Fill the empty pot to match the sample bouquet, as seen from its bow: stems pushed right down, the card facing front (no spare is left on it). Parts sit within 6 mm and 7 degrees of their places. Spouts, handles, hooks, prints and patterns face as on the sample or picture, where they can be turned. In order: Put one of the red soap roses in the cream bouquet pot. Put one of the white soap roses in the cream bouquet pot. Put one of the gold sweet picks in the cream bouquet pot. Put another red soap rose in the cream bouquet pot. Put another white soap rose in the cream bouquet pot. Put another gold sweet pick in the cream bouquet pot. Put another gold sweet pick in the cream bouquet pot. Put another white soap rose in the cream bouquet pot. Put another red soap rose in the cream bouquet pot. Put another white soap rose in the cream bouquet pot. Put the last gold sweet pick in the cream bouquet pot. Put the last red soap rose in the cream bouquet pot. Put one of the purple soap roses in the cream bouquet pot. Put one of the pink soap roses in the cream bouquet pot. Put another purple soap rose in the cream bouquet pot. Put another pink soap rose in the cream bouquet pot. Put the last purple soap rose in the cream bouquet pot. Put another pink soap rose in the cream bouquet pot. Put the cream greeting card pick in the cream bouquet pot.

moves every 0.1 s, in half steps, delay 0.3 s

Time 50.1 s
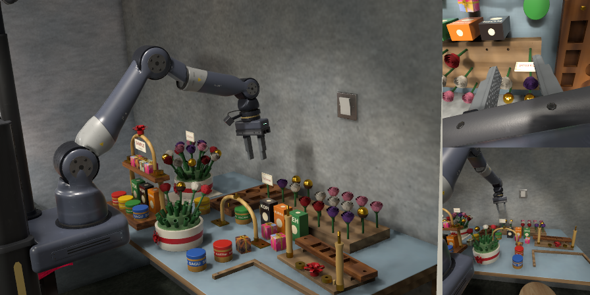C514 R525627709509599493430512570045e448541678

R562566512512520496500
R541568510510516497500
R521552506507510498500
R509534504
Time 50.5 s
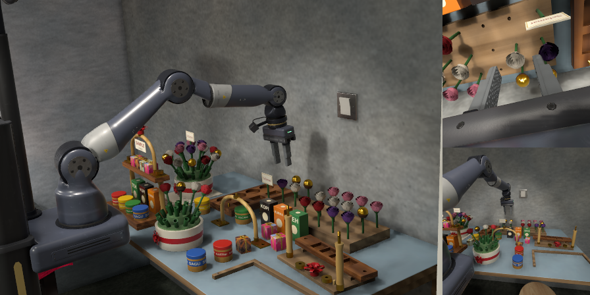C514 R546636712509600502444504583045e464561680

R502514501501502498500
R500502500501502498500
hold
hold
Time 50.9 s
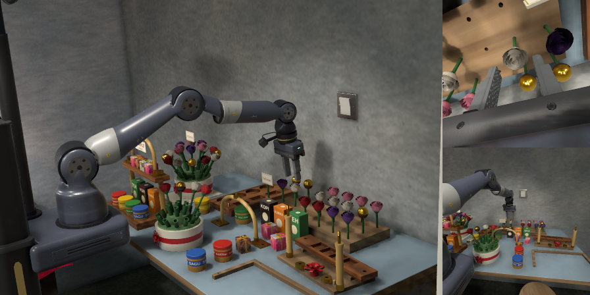C514 R552648714510599506451500587045e469572680

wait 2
R496498499
hold
R496498499
hold
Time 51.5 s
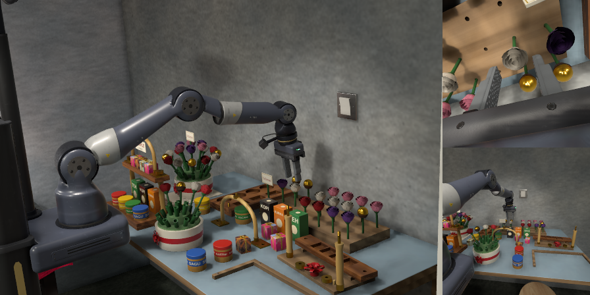C514 R552648714511599506452500588045e469572680

hold
hold
R504516500501500503500
R509536499502500505500
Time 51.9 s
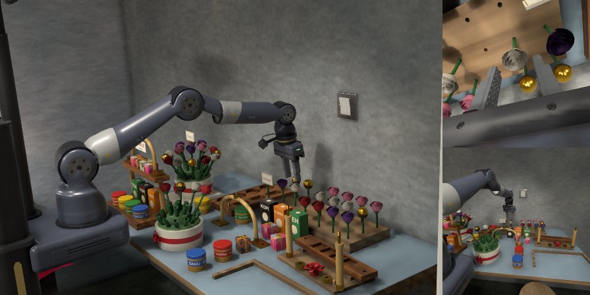C514 R552648714511599506452500588045e469572680

R509546499
R506538502
R501526503
R499516502
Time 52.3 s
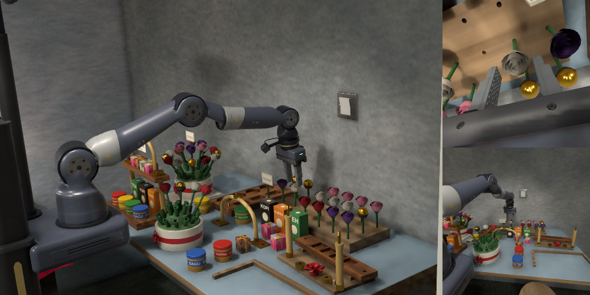C514 R553654714508599507452498588045e470577681

hold
hold
hold
R499498497500500500479
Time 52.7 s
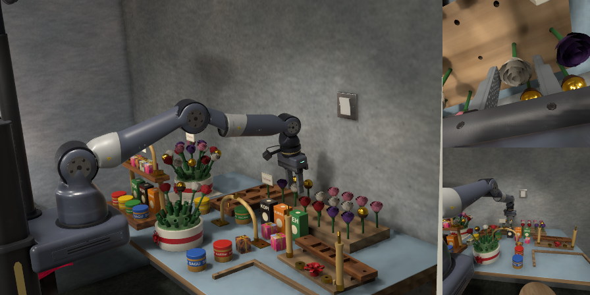C514 R554659714509599507452498588045e472582681

hold
hold
hold
hold
hold
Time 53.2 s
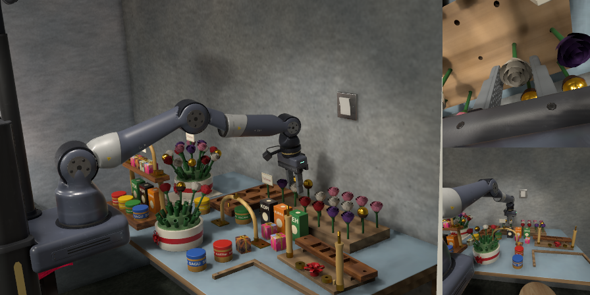C514 R554659714508599507452498588036e472582681

hold
R498484499500500500494
R498464499
R498434499498498499500
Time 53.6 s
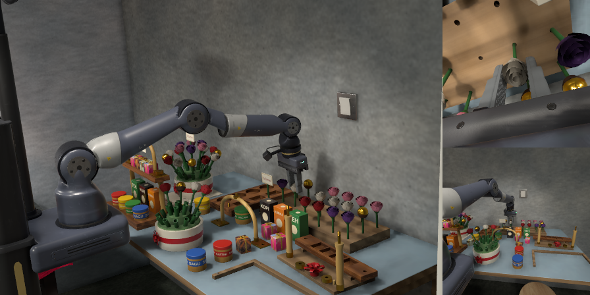C514 R554659714508599507452498588028e472582681

R494412498498496499500
R484400496497492497500
R472396493493490495500
R455402489491488494500
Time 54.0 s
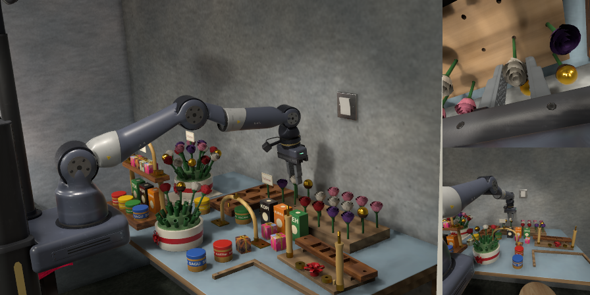C514 R554646714509599506451499587028e470577681

R441414485491486494500
R426430481491486494500
R414442479491486494500
R407456478492484493500
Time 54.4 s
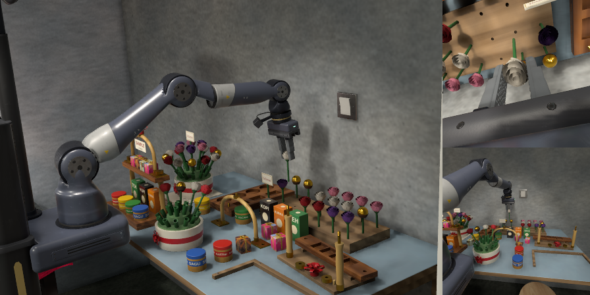C514 R545626712513599502443506582028e460555679

R402466476490484492500
R397478477490484494500
R396484476490484494500
R396492476490482494500
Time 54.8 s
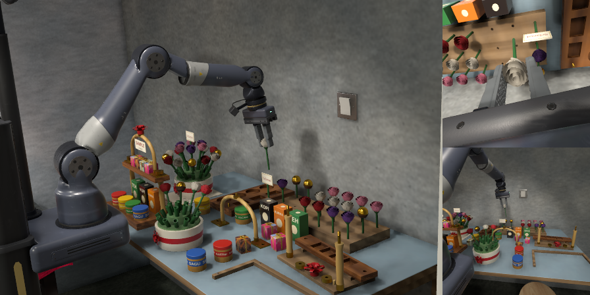C514 R525616708519598497435515574028e441534674

R396496474490482494500
R398502475488482493500
R397504477488482491500
R396506476490484492500
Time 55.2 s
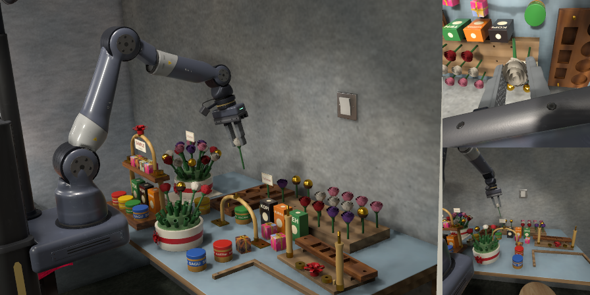C514 R503614703526596493427524563028e422521668

R396506476490484494500
R397508477490482494500
R397508477490482494500
R398508475491484494500
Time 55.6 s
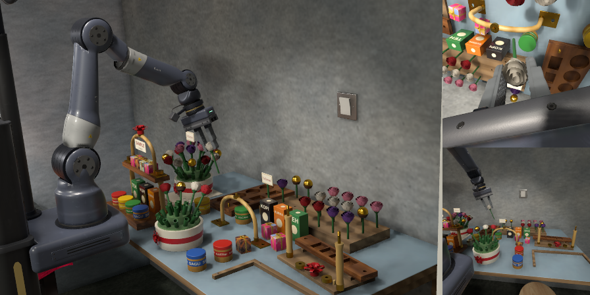C514 R483615698533594489422533553028e409516663

R397510477491486494500
R399518477491486494500
R401526478491486494500
R407538478491486494500
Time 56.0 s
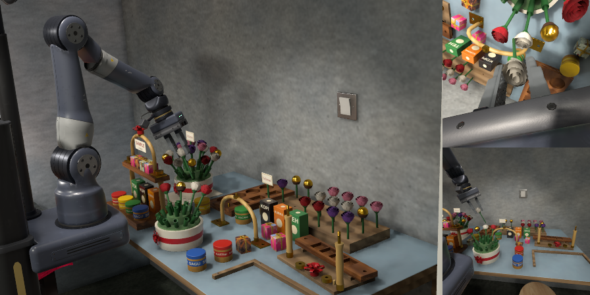C514 R458617693540591487418542538028e391513650

R417552480493488497500
R437564486494490498500
R459570490494492498500
R478556496496494500500
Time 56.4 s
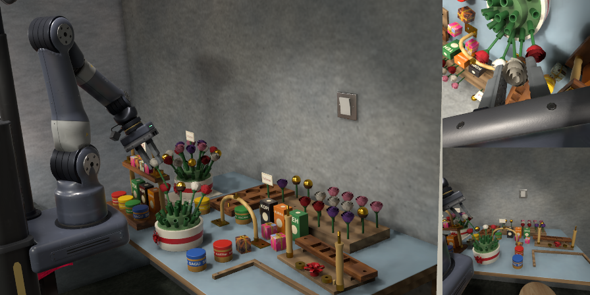C514 R438625688547587486417549526028e387513644

R492534499497498501500
R499516497
hold
hold
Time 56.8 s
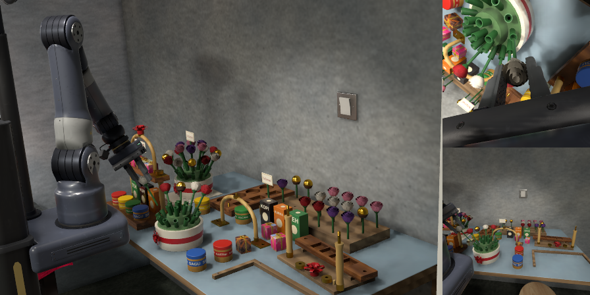C514 R432637687548586485416551521028e392513656

hold
hold
hold
R503502499
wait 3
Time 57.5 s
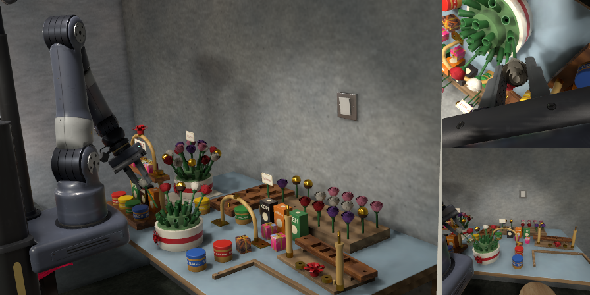C514 R432637687548586485416551521028e392513657

R504498501
R508500501500498500500
R511502500
R511502500
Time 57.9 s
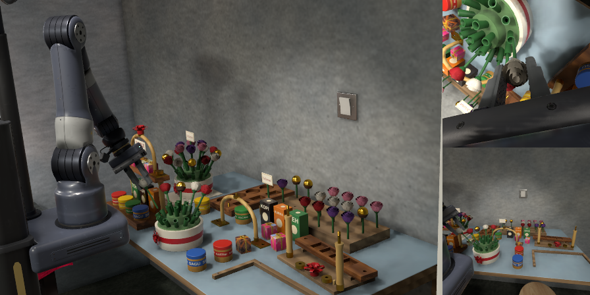C514 R432638687548586485416551521028e392513657

R509504499
R506508496
R506510496
R506510496
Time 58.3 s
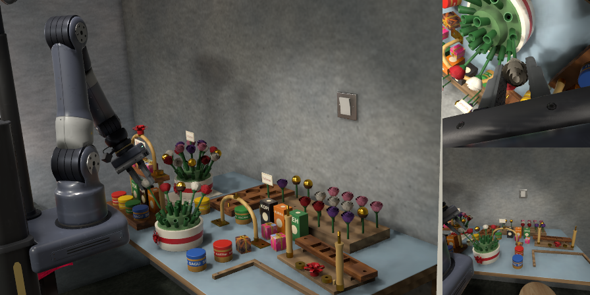C514 R434638688548586485416551520028e393513658

R506508496
R504508495
R507510494
R507512494
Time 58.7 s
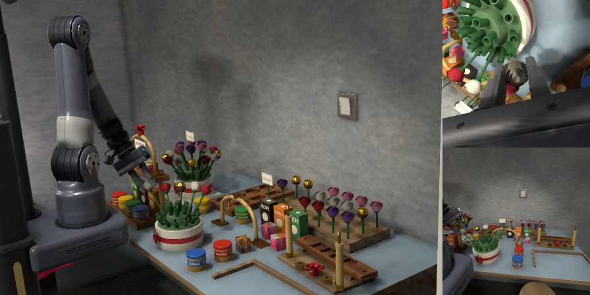C514 R435640687548586485416551520028e394514661

R507512494
R509512495
R509512495
R507512494
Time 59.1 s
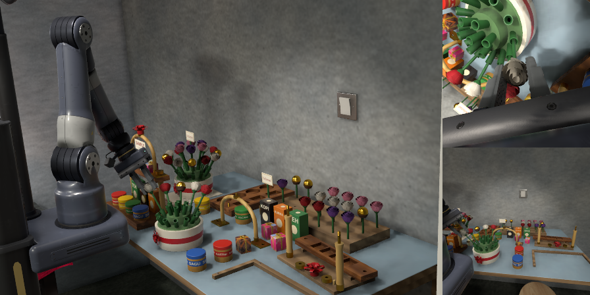C514 R436642686549586485416551520028e395514663

R507512494
R507512494
R507512494
R507512494
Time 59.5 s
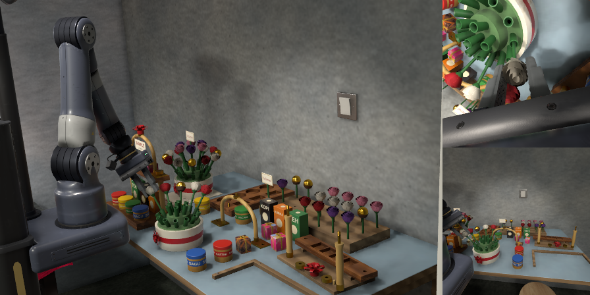C514 R437644686549586485416551520028e397515666

R501500498
hold
hold
hold
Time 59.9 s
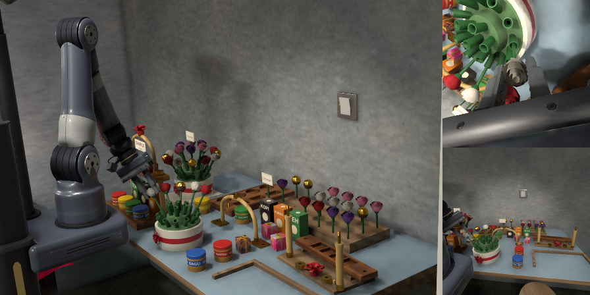C514 R438645685549586485416551520028e398515668

hold
hold
R501498498500500500512
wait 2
R498498499
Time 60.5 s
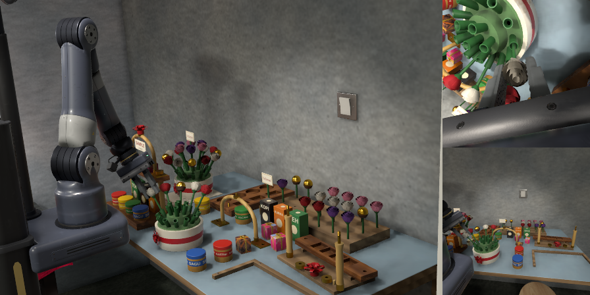C514 R438645685548586485416551520028e398515667

R498496499
R498494499
R493486502
R487472506
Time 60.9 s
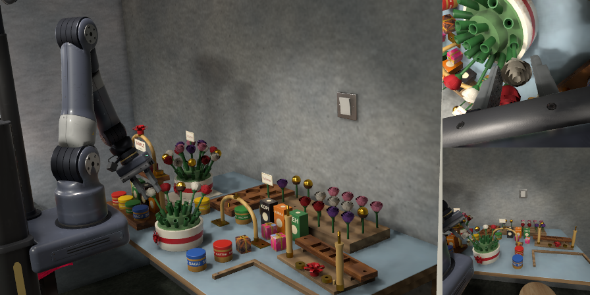C514 R438645685548586485416551520040e397515667

R482448512503502499500
R486434520504504500505
R525446529506508502500
R570470536509510504500
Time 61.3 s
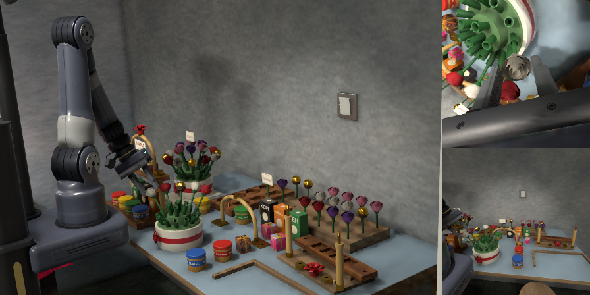C514 R436641686548586485416551520040e395514662

R595490538511512504500
R598502535512514503500
R600506535512514503500
R596506534514514503500
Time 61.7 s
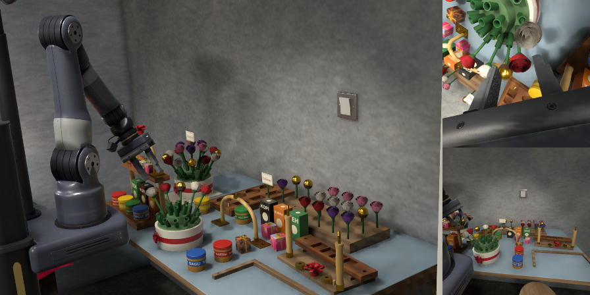C514 R441630692546588487417548527045e391513653

R601506534514516501500
R601506534514516501500
R596506534516516504500
R598504535516518504500
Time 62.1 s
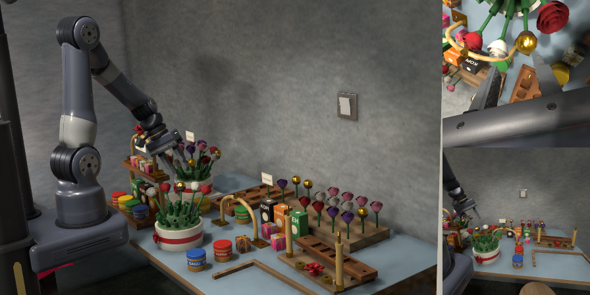C514 R465631701542590491419541542045e405516665

R596504534516518504500
R596506534516516504500
R596506534516516502500
R596504534516518502500
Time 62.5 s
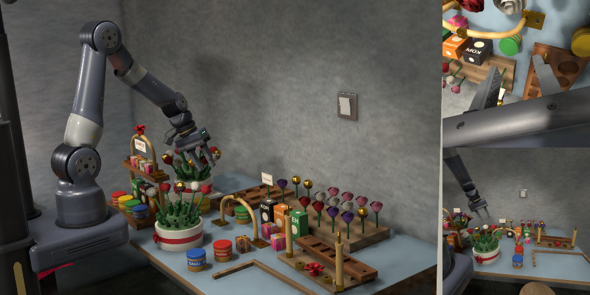C514 R486632709538593496425533557045e419521673

R596504534516518504500
R596504534516516504500
R596504534516516504500
R595504531516516504500
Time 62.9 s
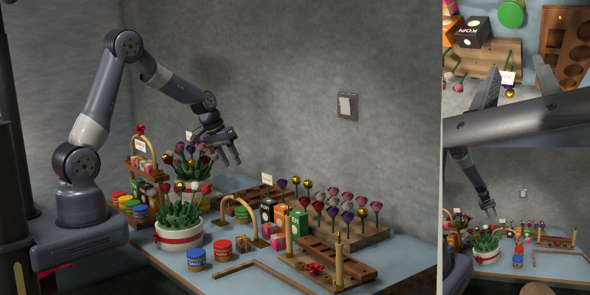C514 R505633715535594502431525568045e429527677

R594508533514516501500
R594514533514514501500
R590524534514514503500
R586536532512512503500
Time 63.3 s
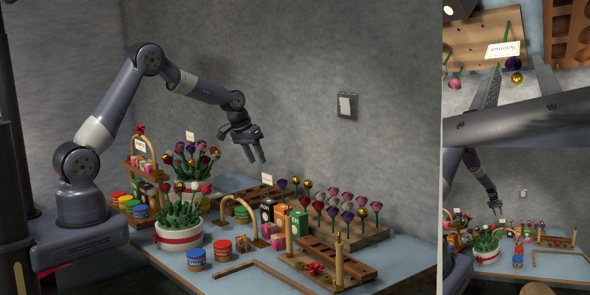C514 R526635723532595508439514578045e444539681

R573546529510510502500
R553550523508508501500
R531540514504506500500
R515524506503504499500
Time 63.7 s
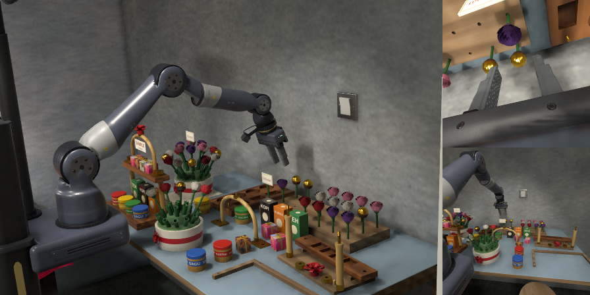C514 R549642731530594514449503586045e461562687

R504510501
R500502500503500499500
R498498499
hold
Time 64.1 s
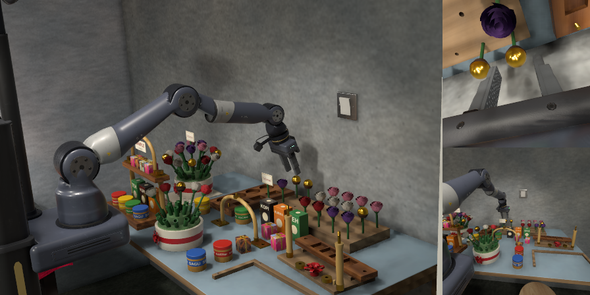C514 R555649734530594516452500588045e465571688

R501502498
R506516500
R511532504
R513540505
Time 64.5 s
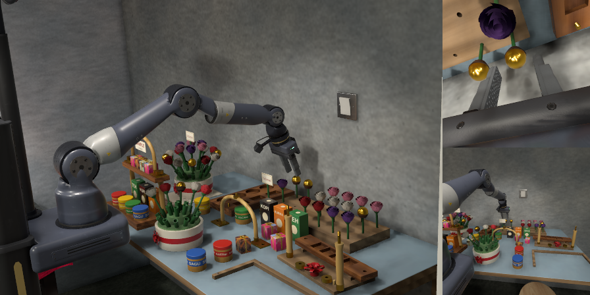C514 R555650734530594517452500588045e465571688

R510538506
R507526503
R504514501
hold
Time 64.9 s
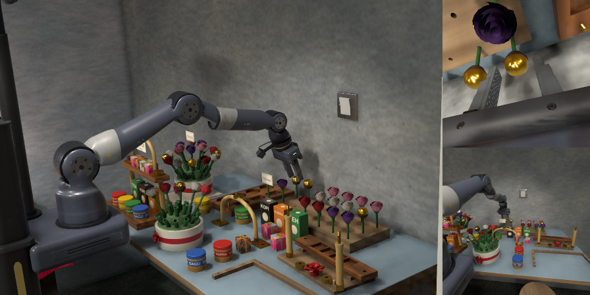C514 R558656735530594517452500588045e467578689

R498500499
R498498499500500500483
hold
hold
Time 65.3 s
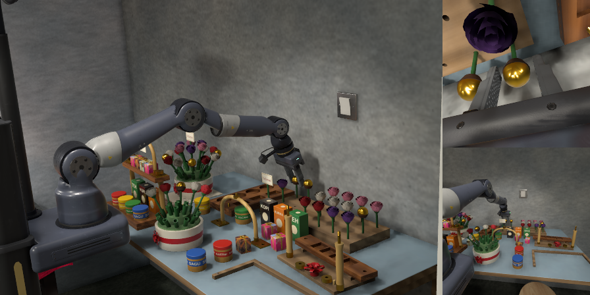C514 R559660736530594517452500588045e468583689

hold
hold
R499498497500500500495
hold
